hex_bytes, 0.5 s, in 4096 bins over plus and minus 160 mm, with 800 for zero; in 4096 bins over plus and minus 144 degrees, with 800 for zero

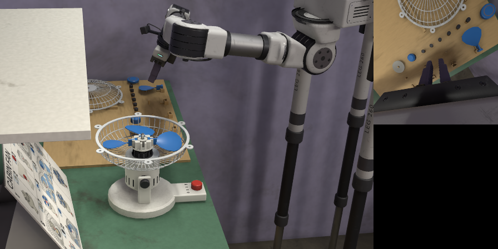R -78 803 1861, -33 94 7, 20 0 98, 15. Base. Camera 930, 2 46 89, 100 -4 0

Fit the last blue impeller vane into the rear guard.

805DA1A1B853801727DC0800800800
